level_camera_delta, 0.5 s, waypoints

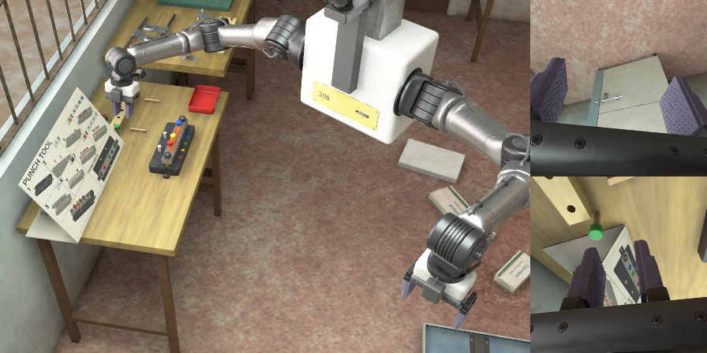R -425 1322 1646, -5 98 -18, 96 0 -29, 32. L 332 991 694, 0 100 0, 78 0 -62, 94. Base. Camera 1428, 2 70 72, 100 -2 0

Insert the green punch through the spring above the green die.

R472522504498506502500 L500500500 B500500500
